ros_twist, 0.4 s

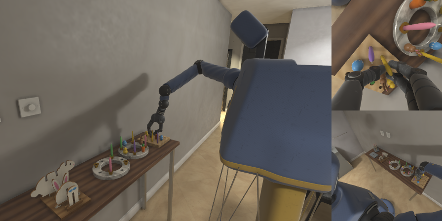R 713 -298 97, 34 0 -94, 81 51 29, 2, tips 0 -14 176, 15 13 178, -15 8 177. Base. Camera 138 944 659, 34 -90 -26, -93 -36 3

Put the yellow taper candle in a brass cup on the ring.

twist: {linear: {x: 0.000, y: 0.015, z: 0.157}, angular: {x: 0.00, y: 0.00, z: 0.00}}
gripper: {position: 0.000}
thumb: {thumb_x: 0.000, thumb_y: 0.000, thumb_z: 0.000}
index: {index_x: 0.000, index_y: 0.000, index_z: 0.000}
middle: {middle_x: 0.000, middle_y: 0.000, middle_z: 0.000}
cmd_vel: {linear: {x: 0.000, y: 0.000}, angular: {z: 0.000}}
